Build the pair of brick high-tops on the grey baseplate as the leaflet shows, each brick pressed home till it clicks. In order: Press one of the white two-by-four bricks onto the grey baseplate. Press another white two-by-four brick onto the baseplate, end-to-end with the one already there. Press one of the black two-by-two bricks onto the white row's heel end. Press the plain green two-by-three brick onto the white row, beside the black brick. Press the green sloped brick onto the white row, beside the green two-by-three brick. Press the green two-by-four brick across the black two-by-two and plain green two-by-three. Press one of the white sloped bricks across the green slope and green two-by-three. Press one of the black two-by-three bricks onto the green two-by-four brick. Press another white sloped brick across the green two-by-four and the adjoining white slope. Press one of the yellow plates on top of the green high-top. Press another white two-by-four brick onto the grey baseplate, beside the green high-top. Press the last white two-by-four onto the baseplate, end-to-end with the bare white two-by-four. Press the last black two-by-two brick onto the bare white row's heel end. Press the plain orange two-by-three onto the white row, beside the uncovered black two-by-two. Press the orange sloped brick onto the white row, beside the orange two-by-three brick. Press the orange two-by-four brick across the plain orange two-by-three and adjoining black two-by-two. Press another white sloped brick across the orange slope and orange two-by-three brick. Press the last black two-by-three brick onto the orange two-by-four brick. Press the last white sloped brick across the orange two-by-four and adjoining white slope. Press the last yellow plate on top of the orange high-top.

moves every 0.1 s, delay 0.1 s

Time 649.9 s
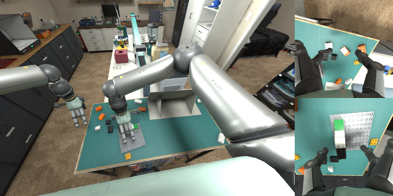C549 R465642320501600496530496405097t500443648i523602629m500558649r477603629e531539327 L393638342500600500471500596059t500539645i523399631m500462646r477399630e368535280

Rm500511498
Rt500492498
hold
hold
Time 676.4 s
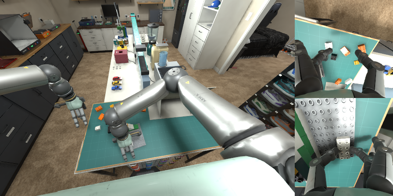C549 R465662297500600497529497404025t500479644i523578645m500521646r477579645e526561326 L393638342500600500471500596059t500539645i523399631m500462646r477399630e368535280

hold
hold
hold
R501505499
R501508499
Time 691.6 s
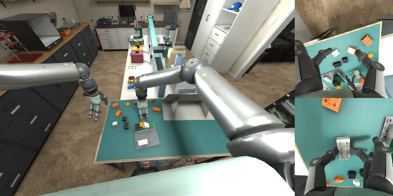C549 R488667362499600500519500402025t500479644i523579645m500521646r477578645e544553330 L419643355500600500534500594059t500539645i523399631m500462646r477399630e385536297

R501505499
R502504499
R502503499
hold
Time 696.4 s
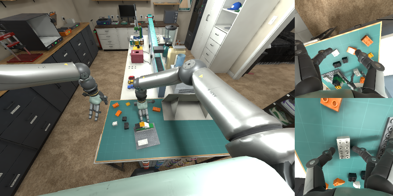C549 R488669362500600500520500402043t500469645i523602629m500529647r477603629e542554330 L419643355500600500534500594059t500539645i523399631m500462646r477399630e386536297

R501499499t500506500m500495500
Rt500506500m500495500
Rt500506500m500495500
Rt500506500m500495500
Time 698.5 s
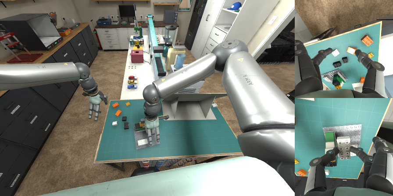C549 R502646316500600500520500402025t500479644i523578645m500521646r477588641e565540330 L419643355500600500534500594059t500539645i523399631m500462646r477399630e385536298

R507525482
R504516489
R502507495
hold
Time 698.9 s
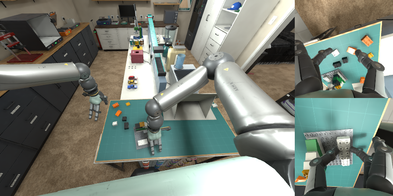C549 R506660306500600500519500402025t500479644i523578645m500521646r477585642e563549331 L419643355500600500534500594059t500539645i523399631m500462646r477399630e386536298

R501500499
hold
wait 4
R499502500499499500500
R498506501497499499500
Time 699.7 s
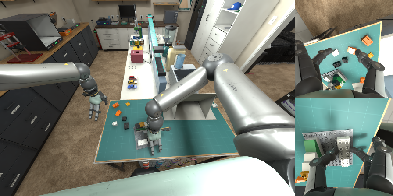C549 R506661306500600500519500402025t500479644i523578645m500521646r477585643e563549331 L419643355500600500534500594059t500539645i523399631m500462646r477399630e385536298

R499511500
R500514500
R500512499
R499506498
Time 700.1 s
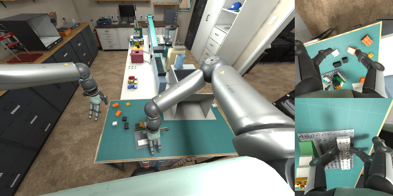C549 R505665306501600497520497402025t500479644i523578645m500521646r477585643e562553331 L419643355500600500534500594059t500539645i523399631m500462646r477399630e386536298

R499502500
hold
R501500499
R501500497
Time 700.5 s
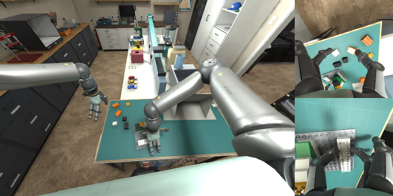C549 R505667306501600497520497402025t500479644i523578645m500521646r477585643e561554331 L419643355500600500534500594059t500539645i523399631m500462646r477399630e385536298

hold
R500500498
R500500500
R499501501
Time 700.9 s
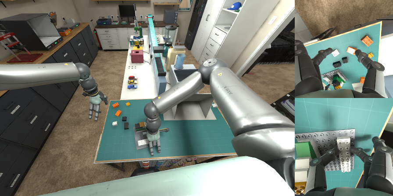C549 R505667306501600497520497402025t500479644i523578645m500521646r477585643e561554331 L419643355500600500534500594059t500539645i523399631m500462646r477399630e386536298

R500501500
R500501499
hold
hold
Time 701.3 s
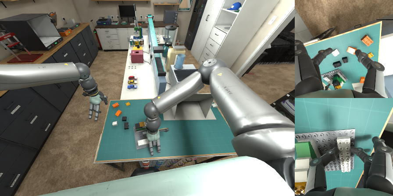C549 R505667306501600497520497402025t500479644i523578645m500521646r477585643e561554331 L419643355500600500534500594059t500539645i523399631m500462646r477399630e385536298

hold
R500505499
R500508499
R501511499t500528487
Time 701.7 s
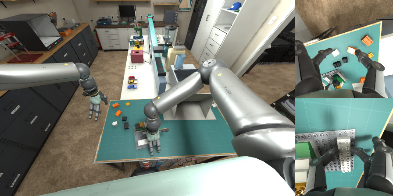C549 R505668306501600497520497402024t500480644i523578645m500522646r477585643e561555331 L419643355500600500534500594059t500539645i523399631m500462646r477399630e385536298

R501514499t500529486
R501512499
hold
R501511498
hold
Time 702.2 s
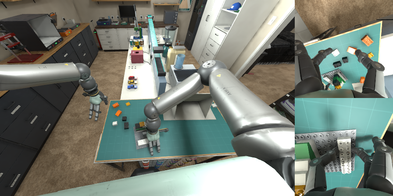C549 R504669307501600498520498402024t500481643i523578645m500523646r477585643e561556331 L419643355500600500534500594059t500539645i523399631m500462646r477399630e386536299

Rt500521491m500463483r500503498 L501499500500499500500
R501508498t500507498m500486497r500501499 L504500499500494500500
R501504498t500499500m500499500r500501500 L508501498500487500500
R501502498m500500501 L514502496500478500500
R501500498t500499500m500499500r500502499 L519503495500470500500e508506507
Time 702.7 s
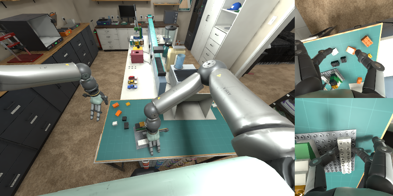C549 R505669307501600497520497402026t500480643i523578645m500524646r477583644e561556331 L421644355500600500525500597059t500539645i523399631m500462646r477399630e386537299

Rt500499500m500499500 L522505494500466500500e509509508
Rt500496501i500503499m500502500r500503498 L523505494500464500500e508514508
R501499498t500491501i500510495m500507500r500507495 L523507494500463500500e508515508
R500497499t500485502i500514492m500512500r500510493 L522508494500463500500e509513508
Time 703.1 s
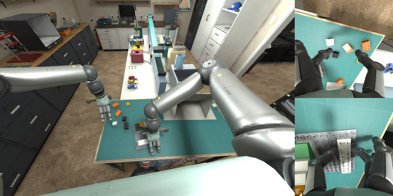C549 R505669306501600497520497402030t500478643i523579645m500525646r477585642e561555331 L429646352500600500475500597059t500539645i523399631m500462646r477399630e388541300

R501489499t500480501i500513492m500512500r500508494 L523509494500463500500
R504481500t500487501i500511492r500513490 L523509494500464499500
R516476504t500494500i500510492m500504500 L523510494500463499500
R530473509i500509493r500508494e534474495 L522510494500463500500
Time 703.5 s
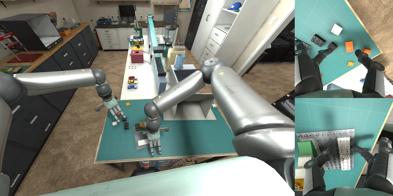C549 R505664306501600497520497402058t500461645i523593637m500537646r477591638e562553331 L439650350500600500427500568059t500539645i523399631m500462646r477399630e391547303

R541474513501500500500e545474490 L523510494500464500500
R547477515i500504497r500504497e554477485 L521510495500467500500e513513507
R548479515r500504496e557481480 L517508496500473500500
R547481516501500501500r500504496e559490474 L513507496500480500500
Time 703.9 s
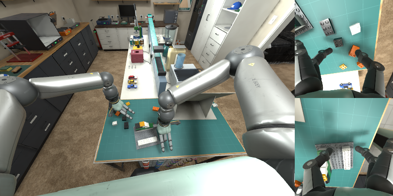C549 R522652312501600498520498402060t500460645i523602630m500538646r477599633e582541326 L448654348500600500402500521059t500539645i523399631m500462646r477399630e396553306

R547484515e559501469 L507505496500488500500
R544487514r500502498 L503501498500494500500
R536490512
R526493508501500499500
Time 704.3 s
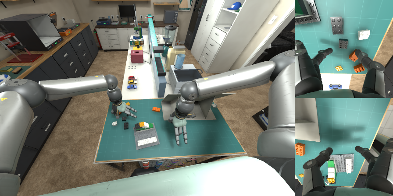C549 R540647318499600499520499402060t500461645i523602629m500538646r477598633e606539312 L452657347499600500400499501059t500539645i523399631m500462646r477399630e398557307

R515496505r500503498
R506498502
R502499500r500504496
Rr500504496
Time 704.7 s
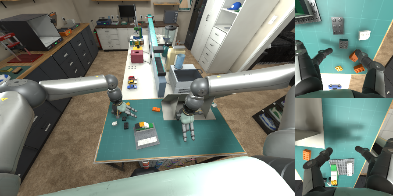C549 R550644321500600500521500402060t500461645i523602629m500538646r477598633e614539306 L452657347499600500400499499059t500539645i523399631m500462646r477399630e398557307

R499499499r500503497
hold
hold
hold
R498499499 L499500499
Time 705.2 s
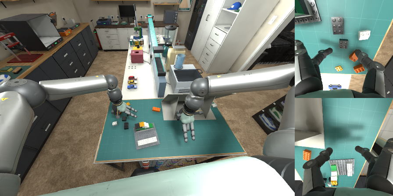C549 R551644321500600500521500402060t500461645i523602629m500538646r477602629e614539306 L452657347499600500400499500059t500539645i523399631m500462646r477399630e398557307

L498500499
R498500499
hold
L500499499
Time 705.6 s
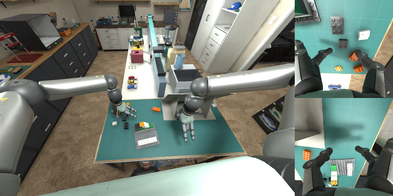C549 R550644322500600500521500402060t500461645i523602629m500538646r477602629e613539306 L452657347499600500400499500059t500539645i523399631m500462646r477399630e398557307

hold
L500503499t500497500i500498498m500503500
L500510500501500499500t500495500m500505500
L500519501
L500525500t500495500m500505500
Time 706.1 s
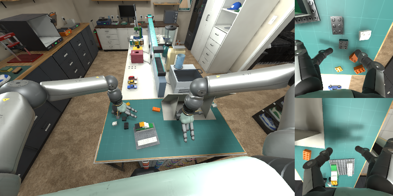C549 R550644322500600500521500402060t500461645i523602629m500538646r477602629e613539306 L452660347500600500400500500056t500538645i523400631m500464647r477399630e398558307

L501523500t500495500m500505500
L500517499t500495500m500505500
L499509499t500495500m500505500
L499504498t500495500m500505500
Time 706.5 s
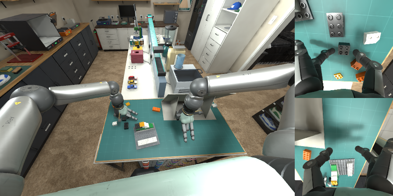C549 R550644322500600500521500402060t500461645i523602629m500538646r477602629e613539306 L452669348500600500400500500047t500533645i523400631m500469647r477399630e400564307

Lt500495500m500505500
Lt500495500m500505500
Lt500495500m500505500
Lt500495500m500505500
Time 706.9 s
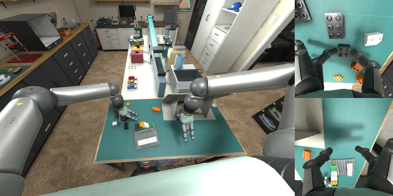C549 R550644322500600500521500402060t500461645i523602629m500538646r477602629e613539306 L452671348500600500400500500036t500528645i523400631m500474647r477399630e400565307

Lt500495500m500505500
Lt500499500m500501500
L500494498t500488496i500499499m500518493r500501500
L501486498500501500500t500477490i500502502m500535482r500503503
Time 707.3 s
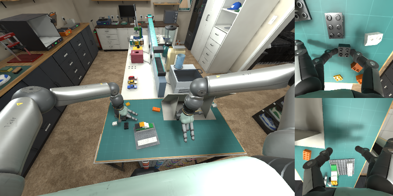C549 R550644322500600500521500402060t500461645i523602629m500538646r477602629e613539306 L452670348500600500400500500029t500524645i523400631m500478647r477399630e400564307

L503475494500504500500t500469484i500505504m500545472r500506505
L507463488500509500500i500507505m500543474r500506505
L511456483500514500500t500470485i500507505m500544473r500507505e497471502
Re499502501 L515455479500517500500i500507505e502459502
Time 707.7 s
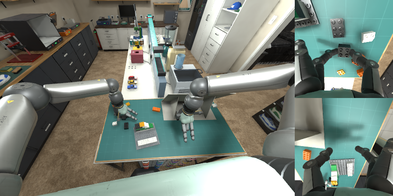C549 R550644321500600500521500402060t500461645i523602629m500538646r477602629e613539306 L454660345500600501400500507024t500522644i523405635m500480646r477404635e398559307

L519462471499523500500t500471486i500507504r500504503e508454503
L526473463499530500500i500507504r500505503e513464504
L529487458499534501500
L530496457500536501500i500506503r500502501
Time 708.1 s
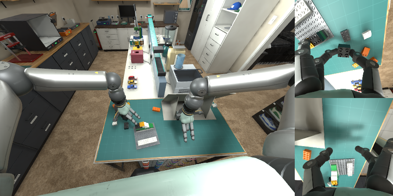C549 R550644322500600500521500402060t500461645i523602629m500538646r477602629e613539306 L462644333501600501409500541024t500522644i523414641m500480646r477410639e400541308

L530504458500536500500i500506503r500503501
L529512457500535500500r500503502
L526520461500532500500i500504502r500504502e528511511
L523529467499527500500i500503501r500504502e529520510
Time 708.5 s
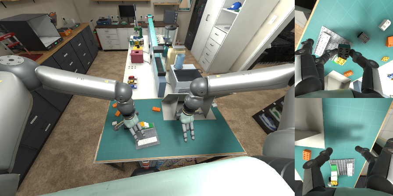C549 R550644322500600500521500402060t500461645i523602629m500538646r477602629e613539306 L475645315500600501443499582024t500522644i523419644m500480646r477415642e410541312

Re499498501 L518531474499521500500r500502501e523527509
L513525481500516500500r500502501e515524505
L508516487501511499500
L503509491500506499500
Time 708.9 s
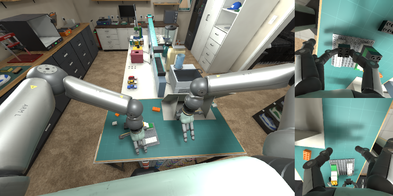C549 R550644322500600500521500402060t500461645i523602629m500538646r477602629e613539306 L483657303499600500475500597024t500522644i523423645m500480646r477418644e420550315

L501502496
L500500498
hold
hold
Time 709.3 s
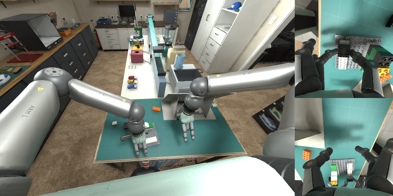C549 R550644322500600500521500402060t500461645i523602629m500538646r477602629e613538306 L485660301500600500480500598024t500522644i523423645m500480646r477419644e422552315

hold
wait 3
L500504500
L500508501499500500500
L500507500
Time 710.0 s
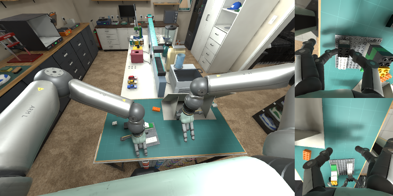C549 R550644322500600500521500402060t500461645i523602629m500538646r477602629e613538306 L485660301500600500480500598024t500522644i523423645m500480646r477419644e422553315

L499505499
L499503500
L499500501500500499500
L500500500
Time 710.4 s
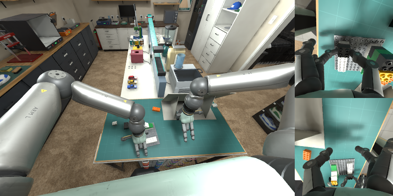C549 R550644322500600500521500402060t500461645i523602629m500538646r477602629e613538306 L485663302500600499480501598024t500522644i523423645m500480646r477419644e422554315

R499499499 L501501498
L501501496
L499500496
L497501497
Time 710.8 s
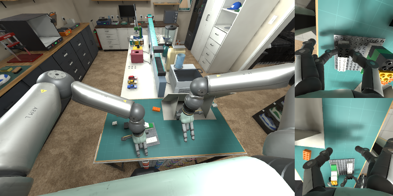C549 R550644322500600500521500402060t500461645i523602629m500538646r477602629e613538306 L485663302501600499480502598024t500522644i523423645m500480646r477419644e422555315

L497501499
L498503500
L499506500
L499507500
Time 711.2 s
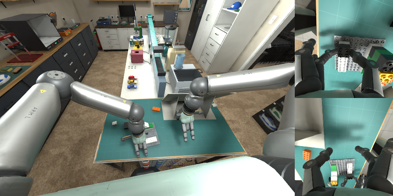C549 R550644322500600500521500402060t500461645i523602629m500538646r477602629e613538306 L485663301501600499480502598024t500522644i523423645m500480646r477419644e421555315

L499507500
L499507499
hold
hold
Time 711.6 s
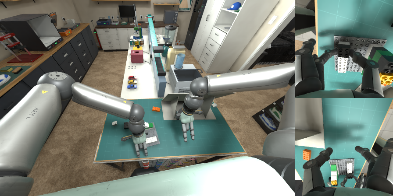C549 R550644322500600500521500402060t500461645i523602629m500538646r477602629e613539307 L485664302501600499480502598024t500521643i523423645m500479645r477419644e422556315

R507498500 L499504499t500485494m500525490
R515498501 L499502499t500501500m500501500
R521499502 L499501499m500500501
R524499502e519501481 L499500499
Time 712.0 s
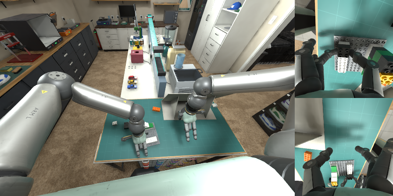C549 R555643322500600500521500402060t500461645i523602629m500538646r477602629e616539304 L485664302501600498480502598027t500523644i523423645m500478646r477419644e422556315

R518500501e514499486 Lt500501500m500501500
R509500500 Lm500501499
R502499500 L499498499t500505500i500498499m500497499r500499499
R500499500500500500500 L499496499t500511501i500488494m500491500r500489493
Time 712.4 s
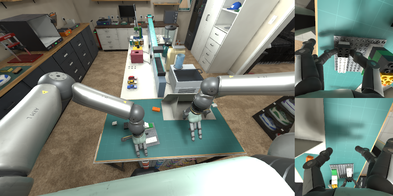C549 R561644323500600500521500402060t500461645i523602629m500538646r477602629e621540297 L485664302501600499480502598030t500524644i523423645m500476646r477419644e421556315

L498489500500498500500t500515501i500483491m500486500r500486492
L496480503500494500500t500513501m500487500r500485490
L490468511500484500500i500487491m500492500r500488491
L484462519500473500500i500491493m500497500r500492493
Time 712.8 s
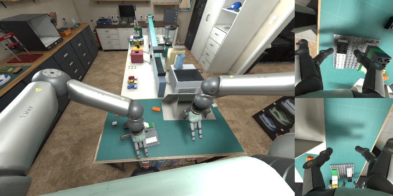C549 R561644323500600500521500402060t500461645i523602629m500538646r477602629e622540296 L484658303501600499473502596055t500537645i523407637m500464646r477405636e420553315

L479469526500466500500i500493494r500494495e476480492
L477480529500462500500i500495496e477486492
R499499499 L476488530500460500500
L476492530500460500500
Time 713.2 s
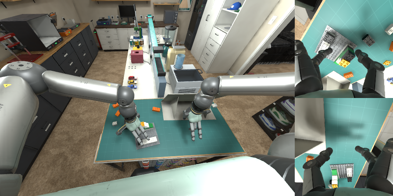C549 R562645323500600500521500402060t500461645i523602629m500538646r477602629e622541297 L475647316501600500427501568059t500539645i523399631m500462646r477398629e409545312

L477495529500461500500
L477496530500460500500e488495494
L476500530500460500500e491492495
L476503530501460500500e492500496
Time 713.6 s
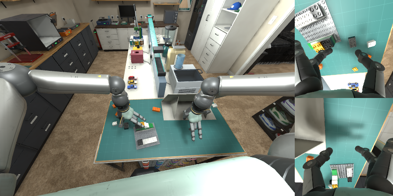C549 R562644323500600500521500402060t500461645i523602629m500538646r477602629e622540297 L465644330501600500401501513059t500540645i523398629m500462646r477398629e401543309

L477505530501460500500e495508498
L476508530500460500500e496511499
L476509530500461500500
L476509529500461500500
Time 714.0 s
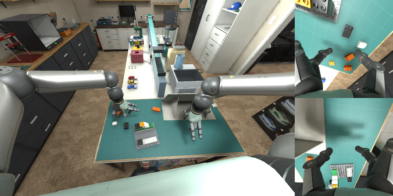C549 R562644323500600500521500402060t500461645i523602629m500538646r477602629e622540296 L455648344501600501412501453059t500540645i523397629m500462646r477398629e398546307

L476509529500460500500
L476510530501460500500
L477511529501461500500
L477511529500461500500e512512505
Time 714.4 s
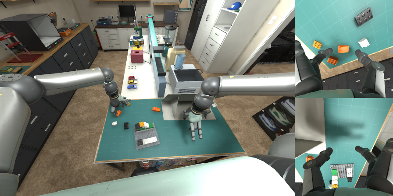C549 R562644323500600500521500402060t500461645i523602629m500538646r477602629e622540296 L446652358500600501455501411059t500540645i523397629m500462646r477398629e398552307

L477512530500460500500e516512506
L477512530501460500500
L477512529501462500500
L479511527501465500500
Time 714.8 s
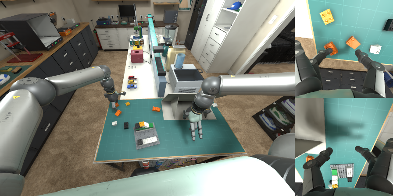C549 R562644323500600500521500402060t500461645i523602629m500538646r477602629e622540296 L437657370500600500507500400059t500540645i523397629m500462646r477398629e404557310

L482510521501471500500
L487507515501478500500
L492503508501487500500
L496501502500494500500
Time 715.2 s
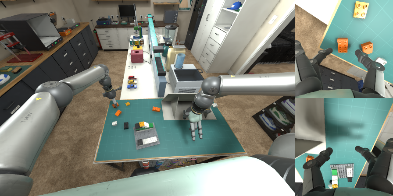C549 R562644323500600500521500402060t500461645i523602629m500538646r477602629e622540296 L430661380500600500550500414059t500540645i523397629m500462646r477398629e415564312

hold
L499499498501500500500
L499499498
hold
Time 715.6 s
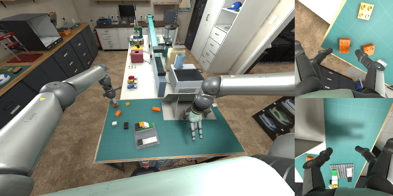C549 R562644323500600500521500402060t500461645i523602629m500538646r477602629e622540296 L429662382500600501555500417059t500540645i523397629m500462646r477398629e417564313

hold
hold
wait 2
L499499496
hold
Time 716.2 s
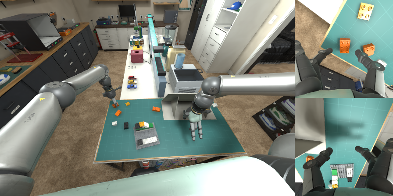C549 R562644323500600500521500402060t500461645i523602629m500538646r477602629e622540296 L429662382500600501555501416059t500540645i523397629m500462646r477398629e417564313

hold
hold
L496498497500506500500
L492498496500514500500
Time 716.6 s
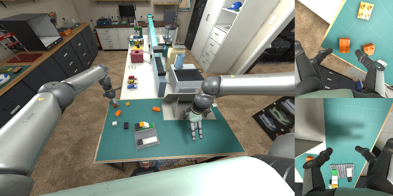C549 R562644323500600500521500402060t500461645i523602629m500538646r477602629e622540296 L429662381500600501554501416059t500540645i523397629m500462646r477398629e416564313

L487497495501525501500
L483496494502534501500
L480496494502538500500e483488496
L479497494502540500500e484487495
